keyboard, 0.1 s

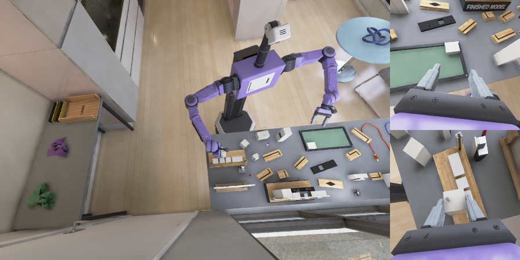R 91 1226 314, 41 91 -2, -8 1 -100, 49. L 830 1206 520, -18 74 -64, -96 0 27, 69. Base. Camera 1347, -9 92 38, 100 9 0

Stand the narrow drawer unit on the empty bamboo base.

R> a1 r1 s5 q1 l4 x10
